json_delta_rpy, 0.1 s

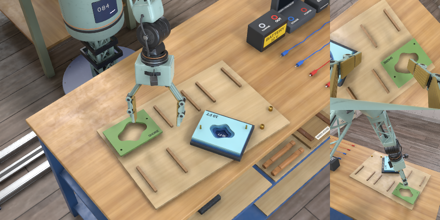R 820 -240 111, 22 -22 -95, -74 -68 -1, 146. Camera 1712 -822 1500, -51 36 -78, 62 78 -5

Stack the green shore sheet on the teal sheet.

{"arm": {"position": {"x": -11.3, "y": -11.6, "z": -0.8}, "rotation": {"roll": 0.0, "pitch": 0.0, "yaw": -8.3}}}
